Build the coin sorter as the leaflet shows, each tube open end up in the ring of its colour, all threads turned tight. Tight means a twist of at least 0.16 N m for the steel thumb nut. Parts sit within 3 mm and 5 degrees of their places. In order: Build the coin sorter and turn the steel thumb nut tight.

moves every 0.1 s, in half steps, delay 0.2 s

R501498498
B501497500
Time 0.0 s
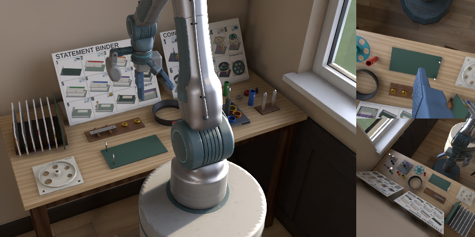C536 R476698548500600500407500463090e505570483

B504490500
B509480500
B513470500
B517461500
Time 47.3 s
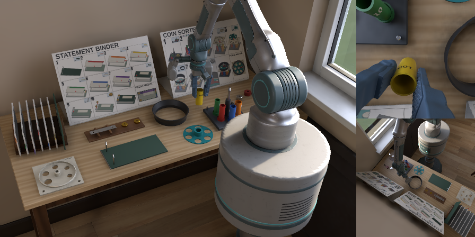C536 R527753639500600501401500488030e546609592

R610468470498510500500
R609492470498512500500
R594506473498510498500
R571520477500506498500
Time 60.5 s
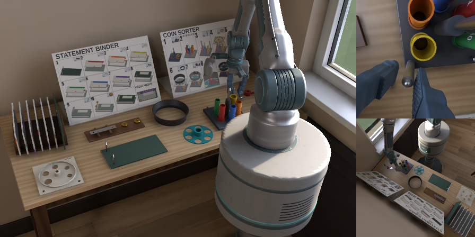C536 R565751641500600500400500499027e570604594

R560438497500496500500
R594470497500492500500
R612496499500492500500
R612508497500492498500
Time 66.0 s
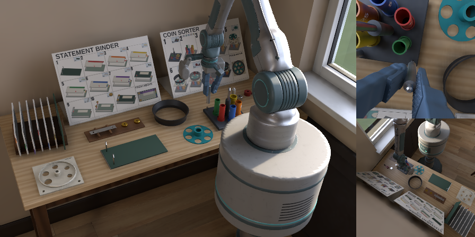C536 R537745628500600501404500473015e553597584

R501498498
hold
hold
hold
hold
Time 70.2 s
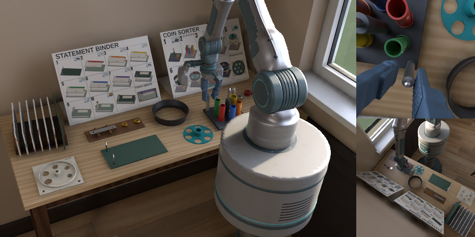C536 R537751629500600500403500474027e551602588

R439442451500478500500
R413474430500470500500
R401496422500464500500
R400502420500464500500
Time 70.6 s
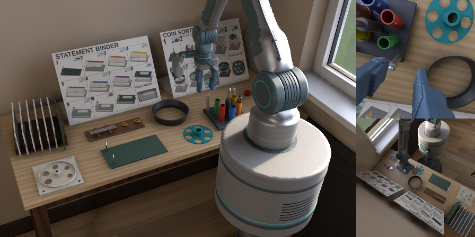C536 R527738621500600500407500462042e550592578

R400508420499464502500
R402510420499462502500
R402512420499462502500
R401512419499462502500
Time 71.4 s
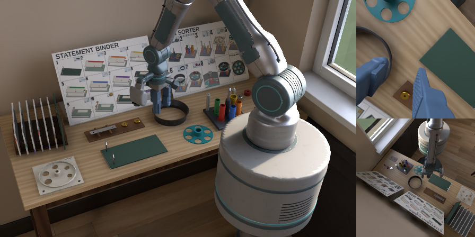C536 R483741587501600501441502419042e522594559

R401512421498464501500
R401512419499462503500
R401512421499462503500
R401512423499464503500
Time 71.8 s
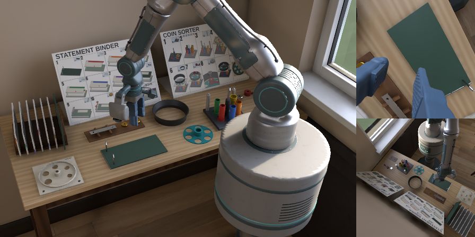C536 R462744570501600501465501406042e510599548

R400512422499464502500
R401510420498464502500
R401510420500464502500
R403512420500464502500
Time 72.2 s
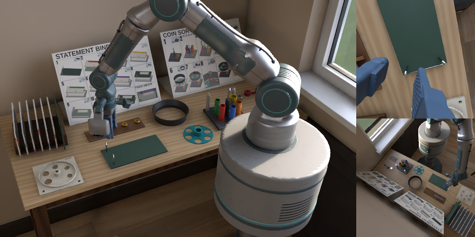C536 R440747553500600501492501400042e499607538

R402514421498464502500
R403516424498464502500
R412520431500466502500
R427522437500470502500
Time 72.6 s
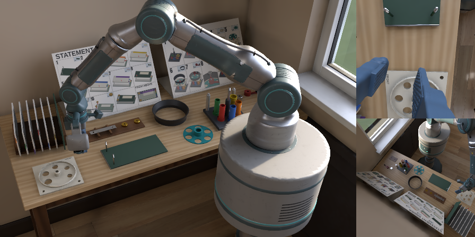C536 R418750536500600500519500402042e489619527

R444524451499478502500
R457526465499484502500
R474526479499490502500
R487522490499496502500
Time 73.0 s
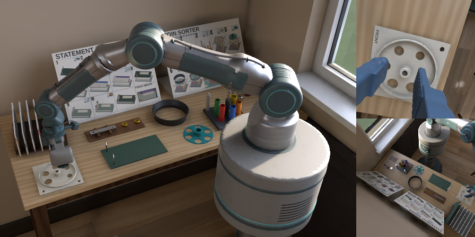C536 R404755525501600501537500407042e482635519

R497510497
R501500498
hold
hold
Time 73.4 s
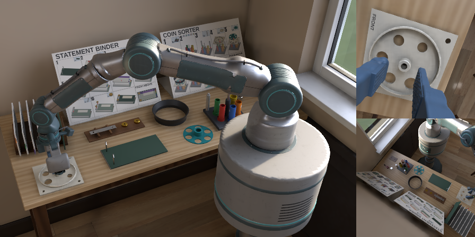C536 R400759522500600500542500409042e480642518

hold
hold
R504496502
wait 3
R503502503
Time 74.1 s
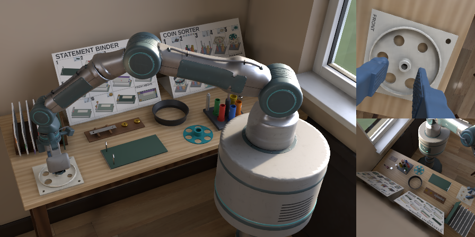C536 R400759522500600500542500409042e480642518

R503508508499498502500
R502510510
R502508505
R502516501
R502524501502500501500
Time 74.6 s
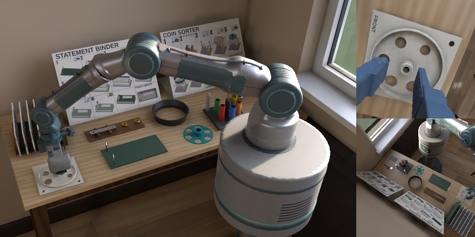C536 R400761524499600500542500409042e480643519

R502524501
R502516501500500500485
R501506503
R500498504
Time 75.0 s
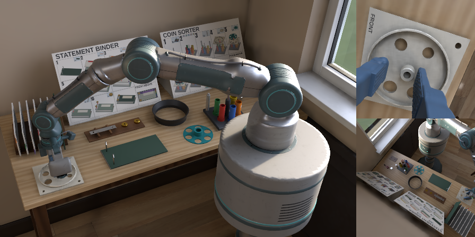C536 R400766524499600500542501409042e479647519

hold
hold
R503498499500500500483
hold
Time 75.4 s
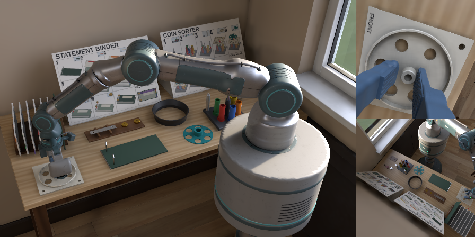C536 R400767525500600500542500409027e478648520

hold
hold
hold
hold
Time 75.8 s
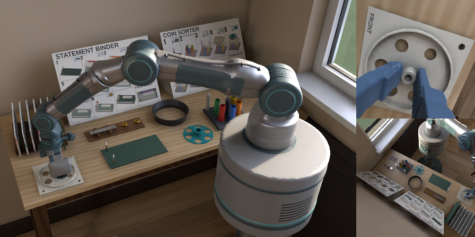C536 R400767525500600500542500409021e478649520

R504474500
R504446500
R508412502502504501500
R518394509500510500500
R531384519500518500500
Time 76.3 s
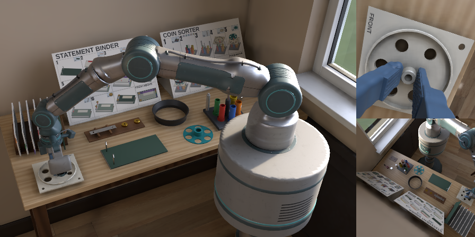C536 R400765525500600500542500409021e479644520

R547386527500526500500
R567400538501536498500
R583418550499546497500
R595442558499554498500
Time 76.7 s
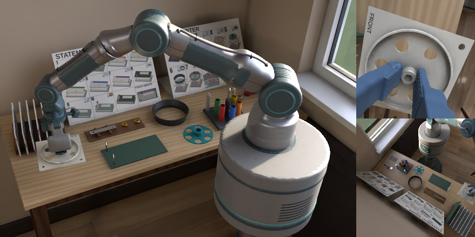C536 R406740529498600500530501405021e487623521

R604462564500558498500
R608480564500560498500
R609488564500558498500
R610492565500558498500
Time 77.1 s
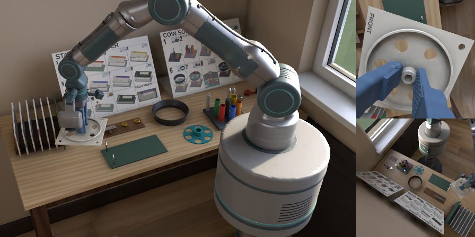C536 R425727541499600500492500400021e500603527

R610492567501560498500
R611494566501562497500
R611494565502562499500
R610492565502562499500
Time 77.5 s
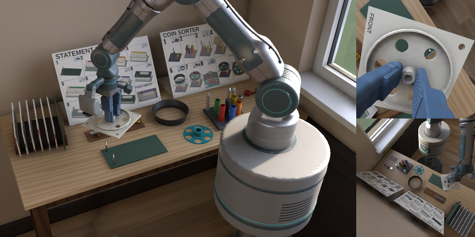C536 R445726553499600500455499411021e512592535

R608492566501562499500
R609494566500562497500
R609494567501562498500
R608492565501562498500
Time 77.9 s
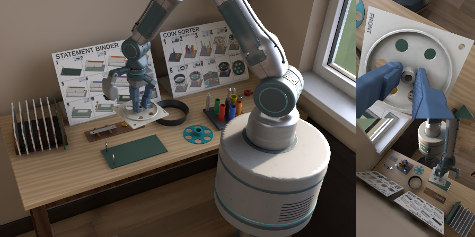C536 R469725567499600500420499440021e524585542

R608494565501562498500
R610494565500562498500
R609494567502562498500
R608492568502562498500
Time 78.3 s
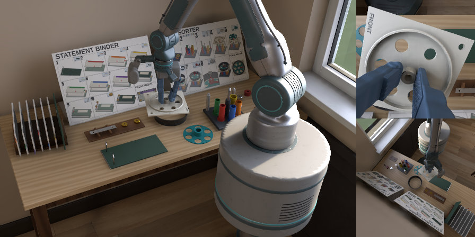C536 R494724583499600500401499489021e536581549

R609494567502560498500
R611494566501560498500
R609494566501562497500
R609494566501562497500
